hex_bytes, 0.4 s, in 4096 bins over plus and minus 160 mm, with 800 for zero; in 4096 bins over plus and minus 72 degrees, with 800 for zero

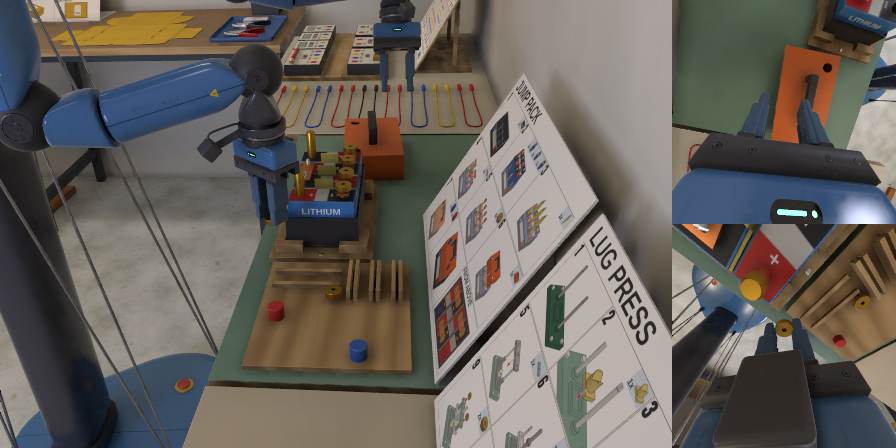R -121 474 847, 0 100 0, 73 0 -69, 24. L 110 410 1247, -1 91 -41, -100 0 3, 40. Base. Camera 570, -2 51 86, 100 4 0

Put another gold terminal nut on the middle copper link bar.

92A6416DA7F27FE430DD480080080080080080091B800800800
